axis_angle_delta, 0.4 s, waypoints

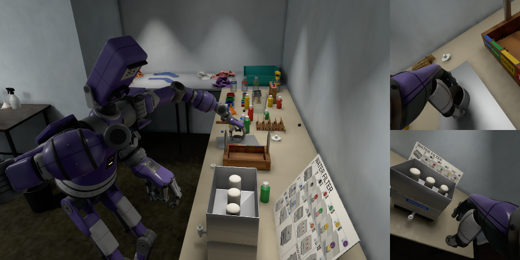R 470 -250 309, 0 0 -100, 100 9 0, 45, tips 15 17 124, 24 77 125, 7 77 125, -10 40 66. L 408 704 36, 0 0 -100, -87 -50 0, 50, tips 15 -13 125, 24 -79 125, 6 -79 126, -10 -40 65. Base. Camera 831 -763 818, -39 81 -43, 91 42 -4

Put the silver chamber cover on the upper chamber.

right position: 0.0 0.0 0.0; rotation: -0.90 -0.22 -0.37 0.3; gripper: 4.5; thumb: 0.0 0.0 0.0; index: 0.0 0.0 0.0; middle: 0.0 0.0 0.0; ring: 0.0 0.0 -0.1
left position: 0.0 0.0 1.1; rotation: -0.35 -0.68 -0.64 0.5; gripper: 3.3; thumb: 0.2 -3.3 -0.8; index: -0.2 1.8 -0.3; middle: 0.0 1.8 -0.5; ring: 0.0 0.0 -0.5
base: 0.0 0.0 0.0
